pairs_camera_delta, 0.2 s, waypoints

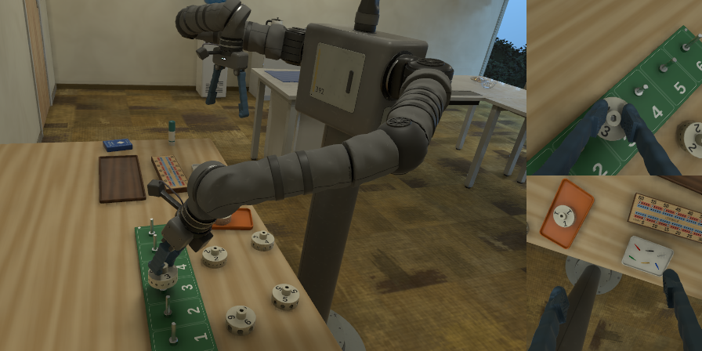R -106 -200 1199, -11 89 44, -75 -36 56, 124. L -207 178 843, -51 62 59, 51 -33 79, 18. Camera 637, 11 -89 -44

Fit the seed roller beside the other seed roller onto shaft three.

R: position x=+0 y=+0 z=+0 | L: position x=-2 y=+14 z=+7 rotation rx=-0.1 ry=-0.5 rz=-0.1 grip=-18
